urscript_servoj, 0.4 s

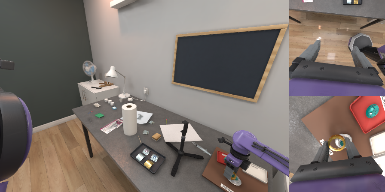R joints 93 46 81 71 -54 -102 -165, 608 -319 61, 0 0 -100, 66 -75 0, 49. L joints 159 -15 -78 91 94 -131 119, 350 466 436, 32 -21 -92, -62 -78 -3, 94. Torso joints 624. Base. Camera 141 19 628, 91 19 -37, 21 -98 0
servoj([1.6304, 0.7986, 1.4148, 1.2413, -0.9408, -1.7805, -2.8715]) # right
rq_move(121) # right
servoj([2.7753, -0.2609, -1.3555, 1.5948, 1.6329, -2.2828, 2.0846]) # left
rq_move(0) # left
set_torso([0.624])
set_base([0.000, 0.000, 0.0000])

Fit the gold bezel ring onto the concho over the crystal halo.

servoj([1.4323, 0.8218, 1.7340, 1.1992, -1.0459, -1.9457, -3.0055]) # right
rq_move(148) # right
servoj([2.7779, -0.2595, -1.3542, 1.5924, 1.6313, -2.2835, 2.0868]) # left
set_base([0.000, 0.000, -0.0004])
